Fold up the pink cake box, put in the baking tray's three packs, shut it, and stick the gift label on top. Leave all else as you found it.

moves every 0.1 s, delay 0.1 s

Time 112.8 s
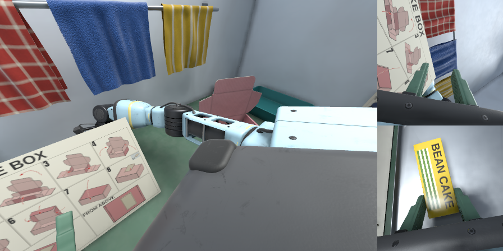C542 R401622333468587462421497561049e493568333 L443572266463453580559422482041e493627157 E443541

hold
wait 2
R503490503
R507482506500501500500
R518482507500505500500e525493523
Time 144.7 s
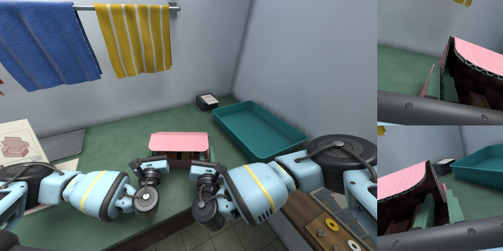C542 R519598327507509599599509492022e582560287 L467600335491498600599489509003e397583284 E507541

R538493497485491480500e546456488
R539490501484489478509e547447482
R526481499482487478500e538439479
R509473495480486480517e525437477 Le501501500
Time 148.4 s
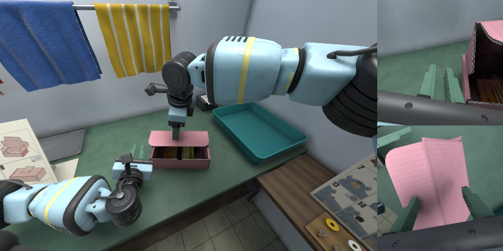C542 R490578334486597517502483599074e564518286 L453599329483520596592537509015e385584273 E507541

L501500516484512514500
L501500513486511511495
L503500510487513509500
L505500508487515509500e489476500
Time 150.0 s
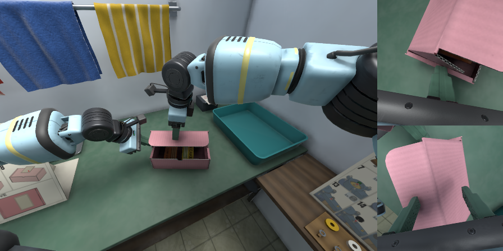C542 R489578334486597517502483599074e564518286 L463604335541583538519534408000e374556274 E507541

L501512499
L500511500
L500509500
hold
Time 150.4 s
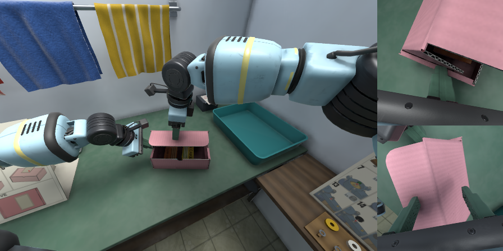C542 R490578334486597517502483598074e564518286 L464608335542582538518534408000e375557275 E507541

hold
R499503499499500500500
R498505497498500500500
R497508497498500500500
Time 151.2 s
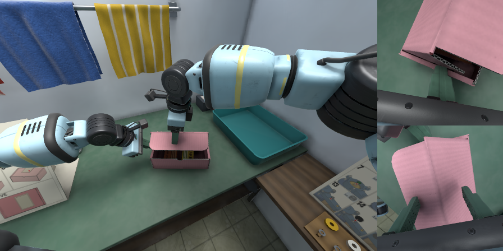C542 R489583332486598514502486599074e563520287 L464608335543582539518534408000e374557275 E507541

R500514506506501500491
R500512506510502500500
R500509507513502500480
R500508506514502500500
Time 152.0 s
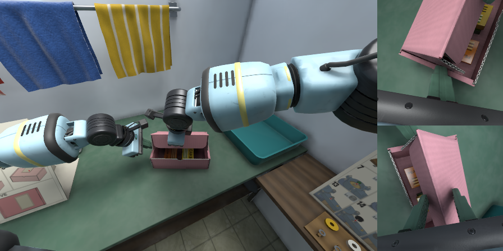C542 R489591334487588545506455589043e564516286 L464608336543582539518534408000e374557275 E507541

R501516494510501500506
R501517494507501500500
R500515495505501500500
R500511497503501500500
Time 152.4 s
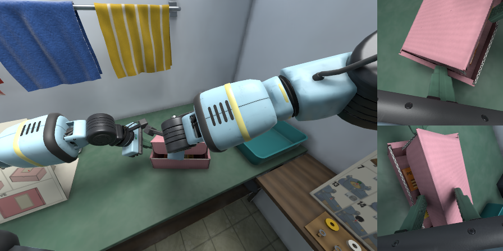C542 R489597331488581557508443582050e561514285 L464608335543582539518534408000e374557275 E507541

hold
hold
hold
hold
R499504500494500500500
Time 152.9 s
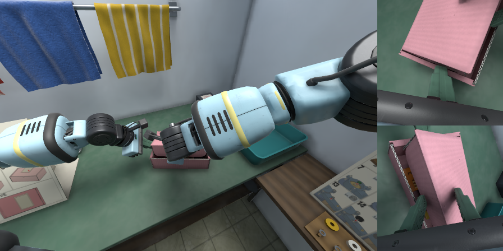C542 R489599330488580559508441580050e560515285 L464608335543582539518534408000e374557274 E507541

R497505499489499500504
R497506498484498500500
R499507496481497500505 L499506500
R500509494478497500500 L494494500
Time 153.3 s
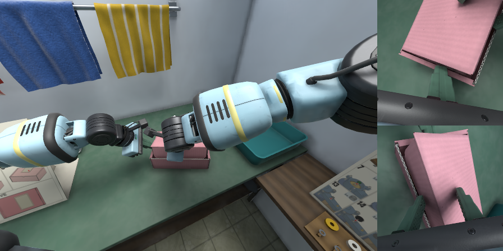C542 R488600329488587548507452588055e561517286 L463608335542582539518534408000e374557275 E507541

R500510493478497500503e506520506 L486480500499501501500
R500509493478497501500e503522506 L477472501
R500509494479497501500e500525506 L472476500
R500510496483498500500e497524505 L480488499
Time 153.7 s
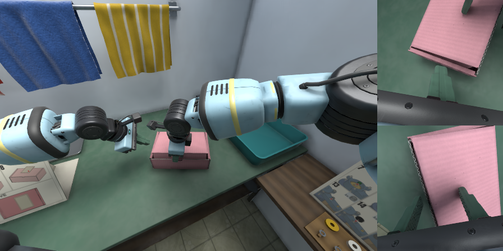C542 R488603326486597519503481598064e563525288 L458601335542582538517534407000e371553271 E507541

R500509498488498500500e495516503 L493495500
R500509499493499500500
R500509499
hold
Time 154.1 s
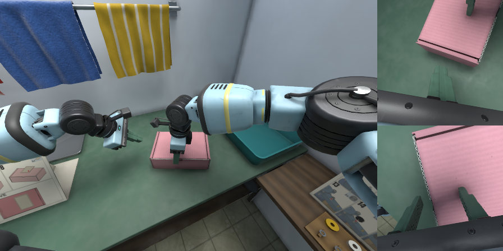C542 R488606325486599501500499600064e561532289 L453597335542583538517534407000e368551267 E507541

hold
hold
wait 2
L499501501
hold
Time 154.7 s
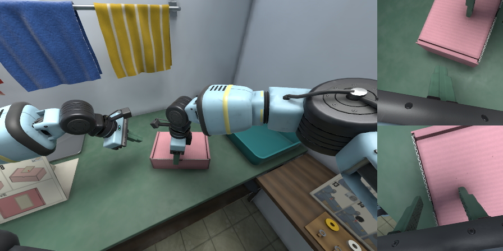C542 R488607326486599501500499600064e561532290 L453597335542583538517534407000e369551267 E507541

hold
hold
R500488499 L518499513506506494510
R502474498499502501492 L536498525513511489509
R513474496501513503500 L543498530517511488500
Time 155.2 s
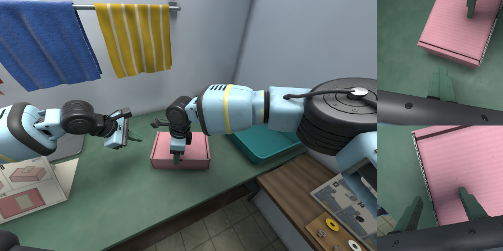C542 R488605325486599501500499600064e562531290 L456597337546580539515536408005e369552268 E507541

R525484491502525504490e534475492 L543497530519509489503
R532488488503530505500e538471488 L543496530519507492500e521514521
R532488488503531505492e536472486 L542496530519506494506
R532488488503531505500e533474484 L541497530519505496500
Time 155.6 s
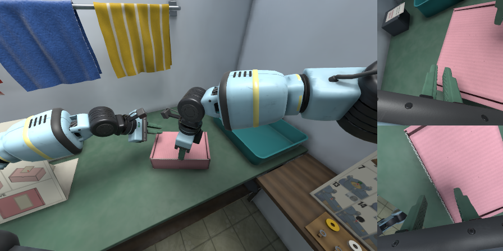C542 R497596322482598509530497595048e574521286 L474596350563560549509557418011e377559277 E507541

R532489488503531505492e530474482 L540500529518504499504
R533489488503532505500e526474480 L540500529516504503500
R533488488503532505493e528482481 L540498530516503505504
R533489488502531505500e533496484 L539500529515503507500
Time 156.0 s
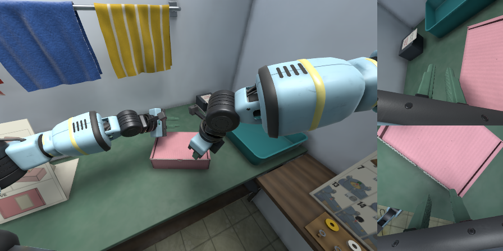C542 R511592317482596522570497571032e588509278 L491596363568545558505576435019e391565287 E507541

R531490489502529504500e530500486 L539500529514502509504
R519494493502519503500e516497490 L539500530515501511500
R506498498501507501500e504497496 L539500530516499512503
R500500500 L537500530517497512500
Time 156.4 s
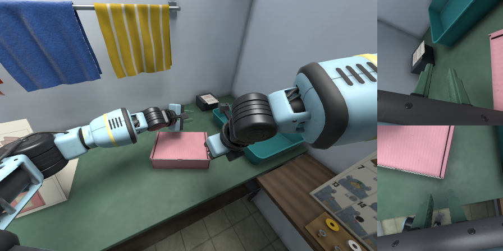C542 R523587313486594532592500539025e599507272 L508596376565541565492588453027e409568296 E507541

L535500528517495511500
L522499518511496506500
L508499506504498502500
hold
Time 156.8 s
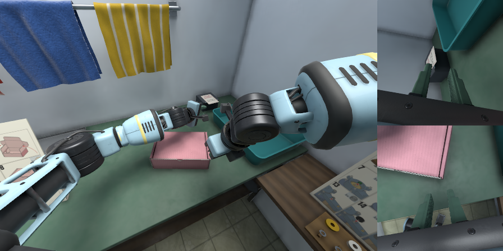C542 R523587312487594532593500538025e598507272 L521596386556535575480594472030e428572300 E507541

hold
hold
B503496502
B509490507
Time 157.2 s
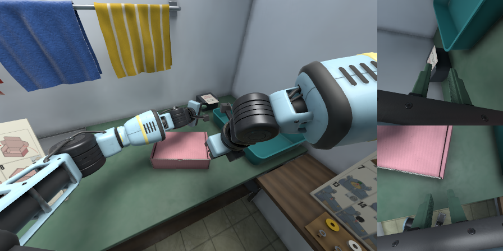C542 R524587312487594532593500538025e599507272 L521596387556534576480594472030e429572300 E507541

B515482512
B521476515
B525471518
B527468520
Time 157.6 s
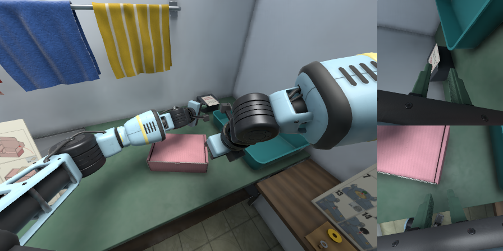C542 R524587312487594532593500538025e599507272 L521596387556534576480594472030e429572300 E507541

B528467521
B528468520
B526471519
B522475516
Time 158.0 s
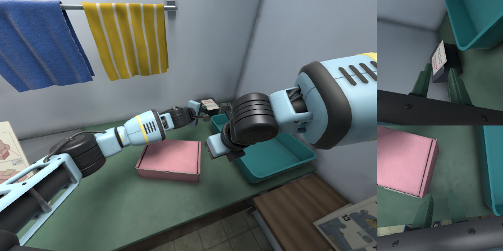C542 R523587312487594532593500538025e598507272 L521596387555534576480594472030e428572300 E507541

B516481512
B510487508
R499499499 B505494504
hold
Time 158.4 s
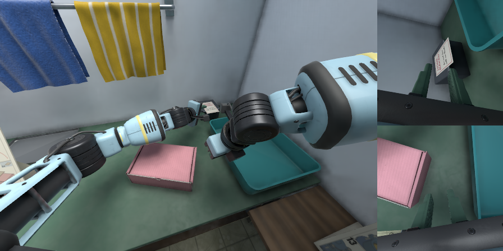C542 R523587312486594532593501538025e598507272 L521596387555534576480594472030e428572299 E507541

hold
hold
hold
hold
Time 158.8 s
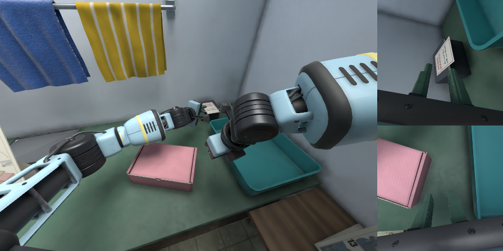C542 R524587313487594532593500538025e599507272 L521596387556534576480594472030e429572300 E507541

hold
hold
L505511504498499496500
L509521509495498492500
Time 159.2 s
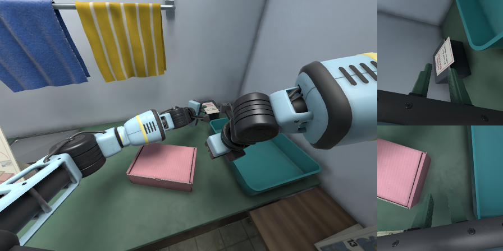C542 R524587313487594532593500538025e599507272 L522596387556534576481594472030e429572300 E507541

L511526511494497490500
L511522512495497491500
L511518511497499494500
L510511513499499497500
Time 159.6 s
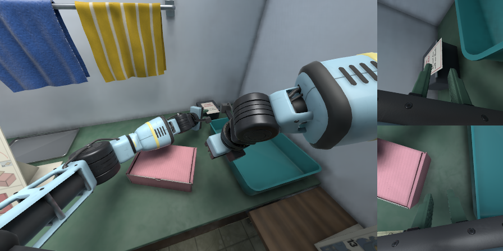C542 R524587313487594532593500538025e599507272 L526606392557533575494593464030e438578298 E507541

L509506513
L509502512500500500496
L507501510
L505499508
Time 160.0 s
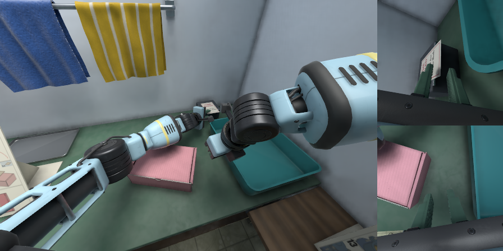C542 R524587313487594532593500538025e599507272 L530609397558532575496593464026e448576298 E507541

hold
L500499502
hold
L500500500500500500474
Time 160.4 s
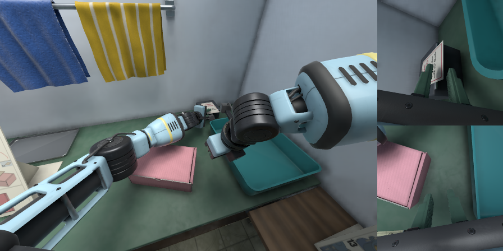C542 R524587313487594532593500538025e599507272 L531609399558532575496593464026e453573299 E507541

hold
hold
hold
hold
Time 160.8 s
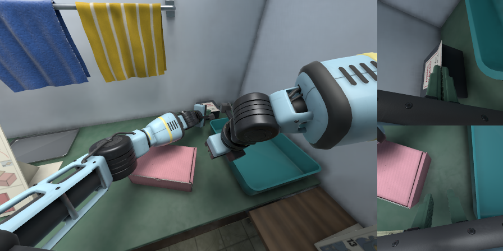C542 R524587313487594532593500538025e599507273 L531607399558530576496594465001e453573299 E507541

hold
hold
L500495498498499499500
L501480496499499498500
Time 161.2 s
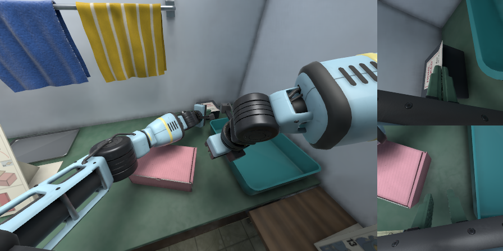C542 R524587313487594532593500538025e599507273 L531606399558530576497594466000e453573299 E507541

L502466491502499497500
L499462486504499497500
L490473477503500497500
L480483469503502498500
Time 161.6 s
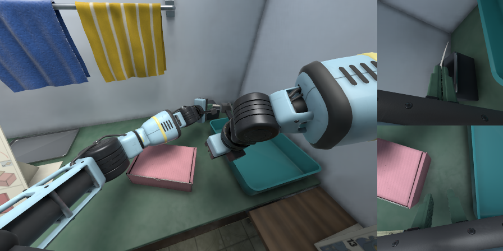C542 R524587313487594532593500538025e599507273 L531593395558525578501595469000e445575299 E507541

L473493462502504498500
L470498457502506499500
L469502455501506499500
L469502455501506499500
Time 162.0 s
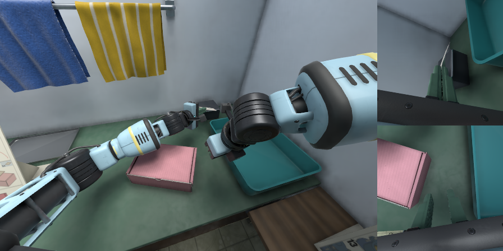C542 R524587313487594532593500538025e599507272 L519590377563521575501596472000e424583294 E507541

L469502455501506499500
L469502455501506499500
L469502455501506499500
L469502455501506499500
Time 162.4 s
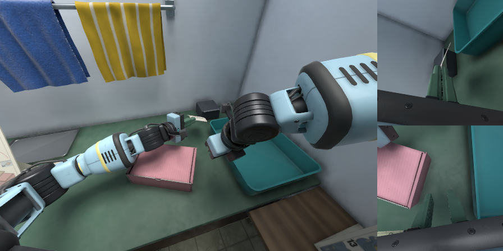C542 R524587313487594532593500538025e599507272 L506591358569519570500596473000e403586285 E507541

L469502455500506499500
L469503455500506500500
L469502455501507499500
L469502455501507499500
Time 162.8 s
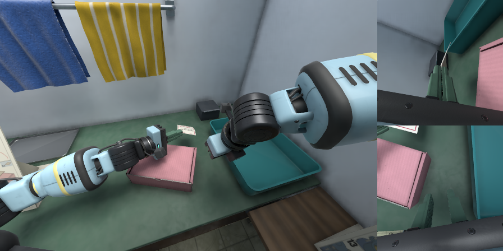C542 R524587313487594532593500538025e599507272 L492591338575518564499596474000e384585271 E507541

L469502454501506499500
L469502455501506499500
L473502461501505499500
L477502468500504499500e478479468
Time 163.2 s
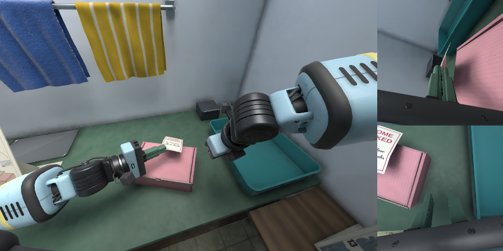C542 R524587313487594532593500538025e599507272 L478591317580516557498597476000e366577249 E507541

L480502471500504500500e482479471
L487501481e489486480
L496501492500502500500e496495492
Le500500499
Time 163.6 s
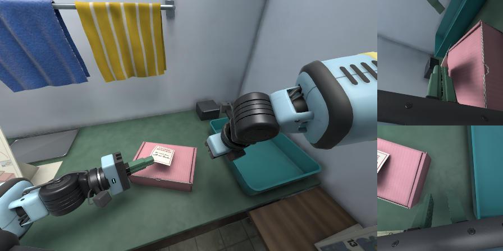C542 R524587313487594532593500538025e599507272 L472591309582516554497597476000e361571241 E507541

L500501501
hold
R499500500
R488502505500502500500 L500501504500500499500
